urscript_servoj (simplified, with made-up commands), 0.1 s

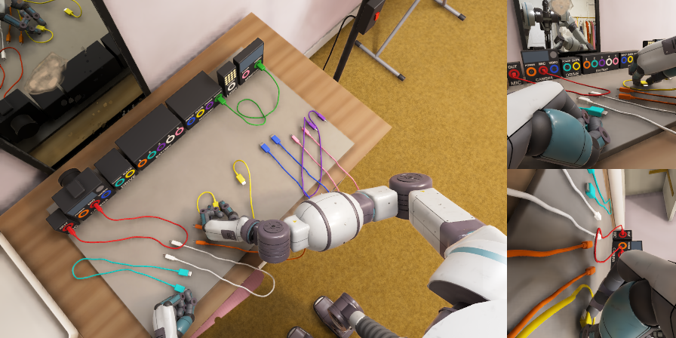R joints 44 29 -57 125 -11 -68 -9, 612 2 30, 69 -35 -64, 48 88 4, 3, tips 21 41 154, 24 75 156, 8 54 93. L joints 2 14 19 126 65 -65 -14, 484 238 -6, 14 -57 -81, -94 18 -28, 0, tips 48 -79 126, 30 -52 80, 8 -50 80. Torso joints 482. Base. Camera 374 84 1095, 22 -22 -95, -70 -71 0
right: servoj([0.7711, 0.5077, -0.9905, 2.1736, -0.1881, -1.1935, -0.1653])
right: rq_move(248)
right: set_thumb([0.021, 0.041, 0.154])
right: set_index([0.024, 0.075, 0.156])
right: set_middle([0.008, 0.054, 0.093])
left: servoj([0.0314, 0.2438, 0.3263, 2.1916, 1.1319, -1.1304, -0.2458])
left: rq_move(255)
left: set_thumb([0.048, -0.079, 0.126])
left: set_index([0.030, -0.052, 0.080])
left: set_middle([0.008, -0.050, 0.080])
set_torso([0.482])
set_base([0.000, 0.000, 0.0000])

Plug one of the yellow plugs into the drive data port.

right: servoj([0.8100, 0.5200, -0.9897, 2.1964, -0.1293, -1.2172, -0.1793])
right: rq_move(255)
right: set_thumb([0.022, 0.049, 0.151])
right: set_index([0.024, 0.066, 0.153])
right: set_middle([0.008, 0.054, 0.092])
left: servoj([0.0341, 0.2392, 0.3262, 2.1679, 1.1532, -1.1289, -0.2537])
left: set_thumb([0.047, -0.079, 0.126])
left: set_index([0.030, -0.053, 0.080])
left: set_middle([0.008, -0.049, 0.081])
set_torso([0.481])
set_base([0.000, 0.000, 0.0001])
